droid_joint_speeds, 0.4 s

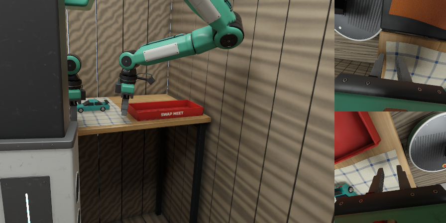R joints 30 51 -76 112 40 -65 -25, 396 -224 51, 10 10 -99, -100 1 -9, 29. L joints 40 14 -95 97 40 -81 10, 347 -35 31, -1 -1 -100, 98 21 -1, 28. Torso joints 871. Base. Camera -715 -153 373, 94 -21 -28, -20 -98 5

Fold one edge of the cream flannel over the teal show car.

[0.10, -0.15, -0.16, -0.15, 0.04, -0.21, -0.37, 0.74, 0.00, 0.00, 0.00, 0.00, 0.00, 0.00, 0.00, 0.74, 0.000, 0.000, 0.000, 0.000]
